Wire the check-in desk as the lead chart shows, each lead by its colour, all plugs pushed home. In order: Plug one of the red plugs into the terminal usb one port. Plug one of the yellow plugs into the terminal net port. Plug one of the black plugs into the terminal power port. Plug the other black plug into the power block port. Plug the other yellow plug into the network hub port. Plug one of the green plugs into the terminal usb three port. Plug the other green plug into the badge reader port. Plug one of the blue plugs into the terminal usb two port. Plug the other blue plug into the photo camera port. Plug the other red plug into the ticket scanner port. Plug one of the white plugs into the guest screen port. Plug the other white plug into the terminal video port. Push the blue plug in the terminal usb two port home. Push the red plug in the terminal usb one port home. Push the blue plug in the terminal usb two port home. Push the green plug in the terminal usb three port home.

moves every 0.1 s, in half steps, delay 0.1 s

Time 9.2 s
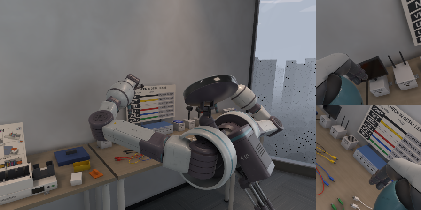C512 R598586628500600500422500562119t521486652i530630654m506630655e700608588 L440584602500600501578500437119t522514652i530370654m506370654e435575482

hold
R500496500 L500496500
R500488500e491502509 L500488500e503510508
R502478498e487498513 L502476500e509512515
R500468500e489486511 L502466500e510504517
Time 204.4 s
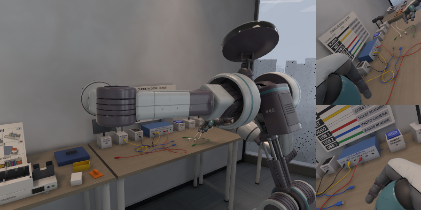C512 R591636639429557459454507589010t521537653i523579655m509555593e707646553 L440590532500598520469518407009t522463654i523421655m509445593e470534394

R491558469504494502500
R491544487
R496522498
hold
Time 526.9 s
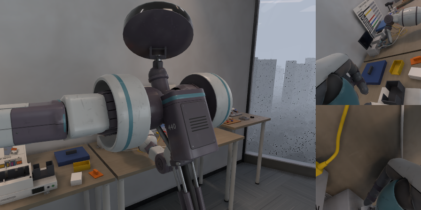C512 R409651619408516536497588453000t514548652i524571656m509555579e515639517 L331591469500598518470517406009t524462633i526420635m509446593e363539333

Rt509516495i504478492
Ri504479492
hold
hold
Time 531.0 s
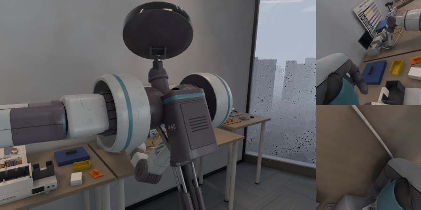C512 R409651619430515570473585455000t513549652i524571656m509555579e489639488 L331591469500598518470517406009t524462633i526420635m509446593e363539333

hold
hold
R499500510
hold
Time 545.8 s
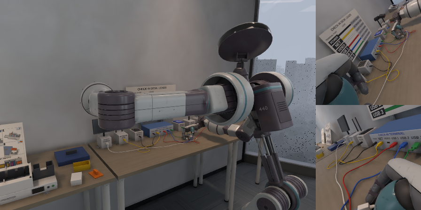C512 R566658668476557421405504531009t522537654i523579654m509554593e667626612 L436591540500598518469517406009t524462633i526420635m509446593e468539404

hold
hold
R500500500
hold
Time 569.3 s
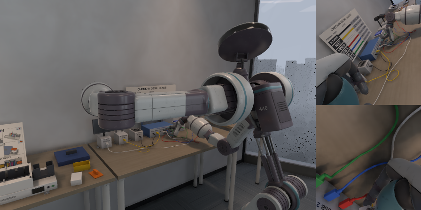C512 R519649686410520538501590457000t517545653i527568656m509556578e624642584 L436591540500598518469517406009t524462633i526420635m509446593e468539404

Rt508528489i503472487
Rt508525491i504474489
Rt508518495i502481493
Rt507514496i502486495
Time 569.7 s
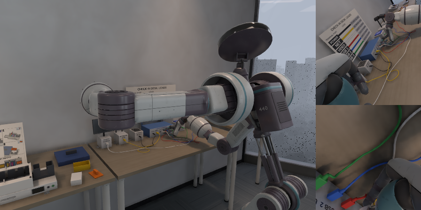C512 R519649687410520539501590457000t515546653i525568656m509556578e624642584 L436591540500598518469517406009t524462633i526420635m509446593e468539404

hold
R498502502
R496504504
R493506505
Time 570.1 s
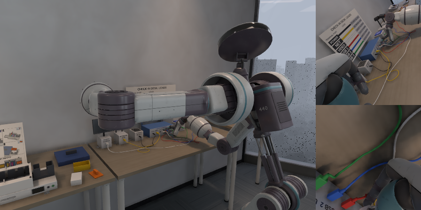C512 R519649687410520539501590457000t515545653i525569656m509556578e624642584 L436591540500598518469517406009t524462633i526420635m509446593e468539404

R493506505
R493504505
R494504503
R494506503
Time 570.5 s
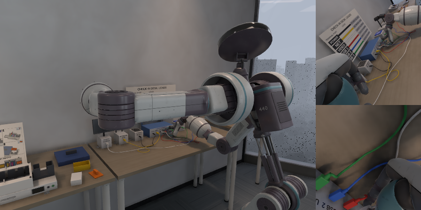C512 R518650688410520539501590457000t515545653i525569656m509556578e623641585 L436591540500598518469517406009t524462633i526420635m509446593e468539404

R496508504
R498504504
R498500502
R498500502
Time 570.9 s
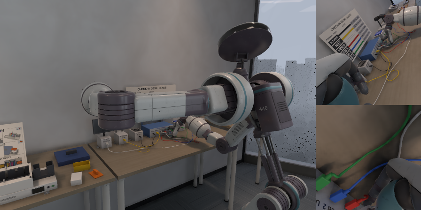C512 R517651689410520539501590457000t515545653i525569656m509556578e622640586 L436591540500598518469517406009t524462633i526420635m509446593e468539404

R498500502
R498500504
hold
hold
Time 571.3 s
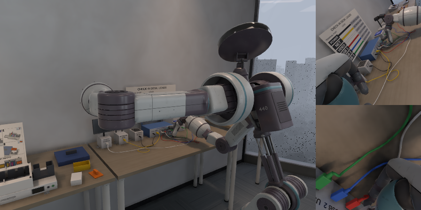C512 R516651689410520539501590457000t515545653i525569656m509556578e622640586 L436591540500598518469517406009t524462633i526420635m509446593e468539404

R498500502
hold
R498500504
hold
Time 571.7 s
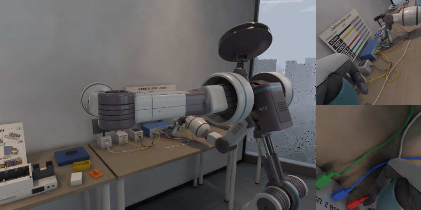C512 R516651689410520539501590457000t515545653i525569656m509556578e622640586 L436591540500598518469517406009t524462633i526420635m509446593e468539404

hold
R500500500t507517495i502483494
Rt507515496i502485495
hold
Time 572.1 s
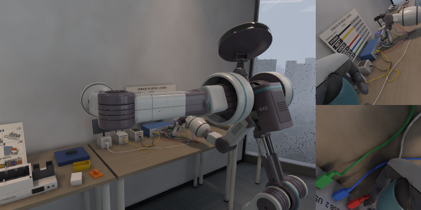C512 R516651690410520539501590457000t515545653i524569656m509556578e622640586 L436591540500598518469517406009t524462633i526420635m509446593e468539404

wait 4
R500500500
R502500498
R500500496
R498500498
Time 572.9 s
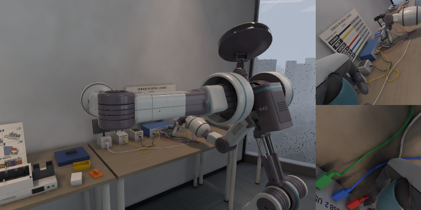C512 R516651689410520539501590457000t515545653i524569656m509556578e622640586 L436591540500598518469517406009t524462633i526420635m509446593e468539404

R496502498
R496502498
R496502498
R498500500
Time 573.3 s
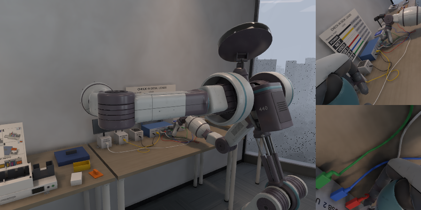C512 R515651689410520539501590457000t515545653i524569656m509556578e622640586 L436591540500598518469517406009t524462633i526420635m509446593e468539404

R498500502
hold
R498500502
hold
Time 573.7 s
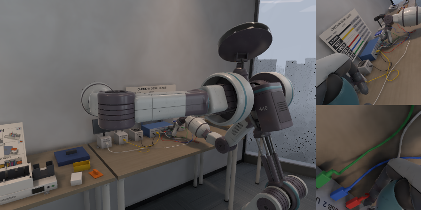C512 R515651689410520539501590457000t515545653i524569656m509556578e621640586 L436591540500598518469517406009t524462633i526420635m509446593e468539404

R498498502
hold
R498500504
hold
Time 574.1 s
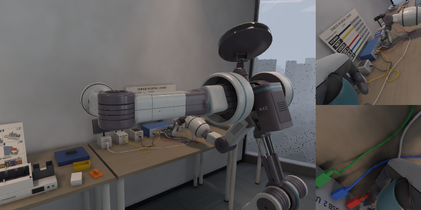C512 R515651689410520539502590457000t516545653i524569656m509556578e621640586 L436591540500598518469517406009t524462633i526420635m509446593e468539404

R500500500t507516495i503484494
Rt507519494i503481493
hold
hold
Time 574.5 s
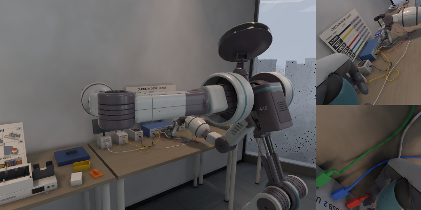C512 R515651689410520539502590457000t515545653i524569656m509556578e621640586 L436591540500598518469517406009t524462633i526420635m509446593e468539404

hold
hold
Rt507516495i503483494
R500502502497500510500t507515496i503485495
R497506506496500520500
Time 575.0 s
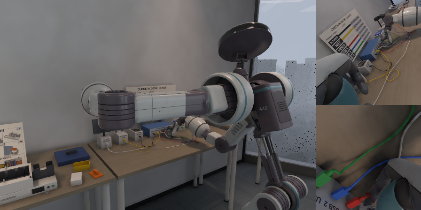C512 R515651689410519538501590457000t516545653i524569656m509556578e621640586 L436591540500598518469517406009t524462633i526420635m509446593e468539404

R495504508t507517495i503483494
R495500506504502500500t507519494i502480492
R495498506507502491500t508522493i503477491
R495498506507500489500t508524492i504475490
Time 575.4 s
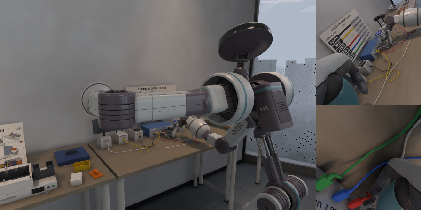C512 R515652690409515539497591458000t515546653i525569656m509556578e621640585 L436591540500598518469517406009t524462633i526420635m509446593e468539404

R495500506502500496500t509527490i505472488
R495500508497500506500t508527490i504471487
hold
R493500505
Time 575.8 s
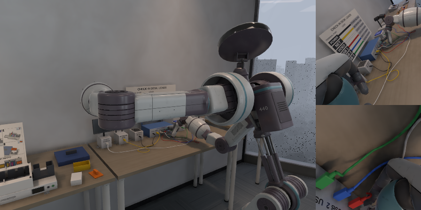C512 R515652690409515538497590457000t515547653i524569656m509556578e621640585 L436591540500598518469517406009t524462633i526420635m509446593e468539404

hold
hold
R493502505500502504500t510531488i506467485
R493504509503502510500t510532487i506466484
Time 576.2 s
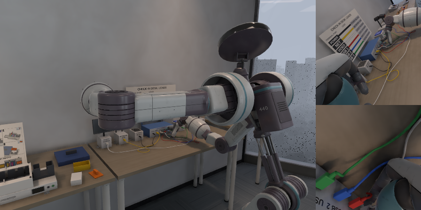C512 R515652690409514539496590457000t515547653i524569656m509556578e621640585 L436591540500598518469517406009t524462633i526420635m509446593e468539404

R491504511505500513500
R491502511503500506500i506466484
R491500511500500498500
R491498513501500494500
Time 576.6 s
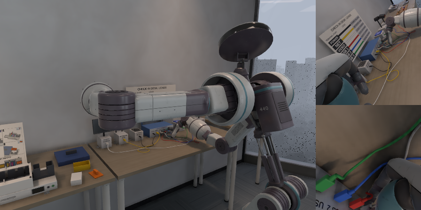C512 R514652691408511539493590458000t514548652i525569656m509556578e621641584 L436590540500598518469517406009t524462633i526420635m509446593e468539404

R491496513501500492500
R489496511501500492500
R489496511500500498500
R489500513501502506500
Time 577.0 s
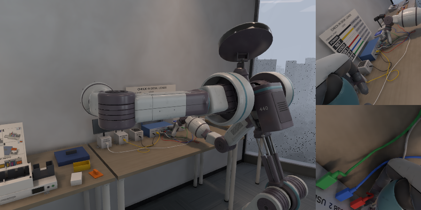C512 R514652691409517538499590457000t513548652i524570656m509556578e620639586 L436590540500598518469517406009t524462633i526420635m509446593e468539404

R487502513503502508500
hold
R489500509502500502500
hold
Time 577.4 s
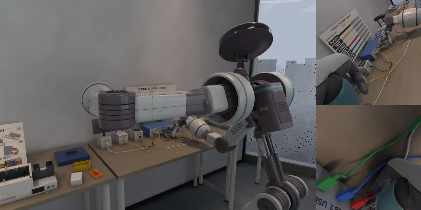C512 R514652692409513539495590457000t513549652i524570656m509556578e620640586 L436590540500598518469517406009t524462633i526420635m509446593e468539404

hold
R487498511498500502500
R487496513487500505500
R487494513483502504500
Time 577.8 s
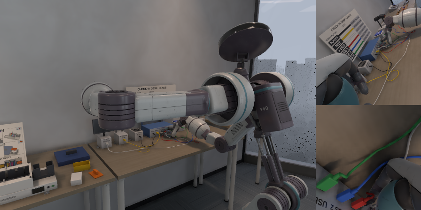C512 R514652692408514538494588453000t513549652i524570656m509556578e619639587 L436590540500598518469517406009t524462633i526420635m509446593e468539404

R489494511494502501500
R489496511506500499500
R489496511512500497500
R489496513510500497500
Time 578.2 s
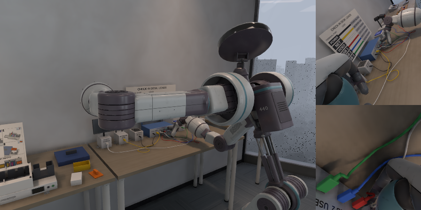C512 R514652692409515538495588452000t512549652i524570656m509556578e619638587 L436590540500598518469517406009t524462633i526420635m509446593e468539404

R489496513502502500500
R489496513496502504500
hold
hold
